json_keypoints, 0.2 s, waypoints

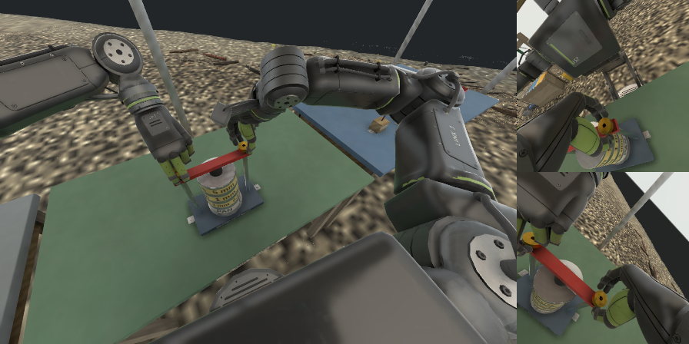R 415 -119 980, -1 0 -100, 96 28 -1, 34, tips 15 23 124, 24 72 125, 6 72 125, -9 42 56, -22 41 51. L 393 54 977, 1 1 -100, 96 28 1, 33, tips 16 -23 124, 24 -71 125, 6 -70 125, -10 -43 56, -22 -42 51. Base. Head -22 52. Camera 92 -29 1292, 57 -23 -79, -38 -93 0
{"right": {"points": [416.4, -119.0, 1099.5, 389.8, -127.0, 979.7, 441.2, -111.7, 979.3], "thumb": [15.1, 23.1, 124.2], "index": [24.0, 71.6, 125.5], "middle": [6.1, 71.8, 125.2], "ring": [-9.3, 42.2, 56.0], "little": [-21.9, 41.3, 51.0]}, "left": {"points": [391.7, 53.7, 1097.1, 417.9, 61.8, 977.3, 367.3, 47.0, 976.9], "thumb": [15.9, -23.0, 124.1], "index": [23.7, -71.0, 125.3], "middle": [6.0, -70.2, 125.1], "ring": [-10.0, -42.5, 55.7], "little": [-21.8, -41.5, 50.8]}, "base": [0.0, 0.0, 0.000], "head": [-0.387, 0.908]}

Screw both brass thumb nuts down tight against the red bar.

{"right": {"points": [416.0, -120.8, 1099.1, 391.9, -141.3, 979.2, 438.8, -99.3, 979.1], "thumb": [15.1, 17.3, 124.2], "index": [24.0, 75.3, 125.4], "middle": [6.0, 75.3, 125.3], "ring": [-9.9, 40.6, 61.7], "little": [-21.4, 39.7, 55.8]}, "left": {"points": [391.7, 54.9, 1098.6, 416.4, 76.2, 978.7, 368.4, 33.4, 978.5], "thumb": [15.4, -16.7, 124.1], "index": [23.8, -76.4, 125.4], "middle": [6.0, -76.9, 125.2], "ring": [-10.0, -41.0, 60.9], "little": [-21.3, -39.9, 55.5]}, "head": [-0.384, 0.907]}
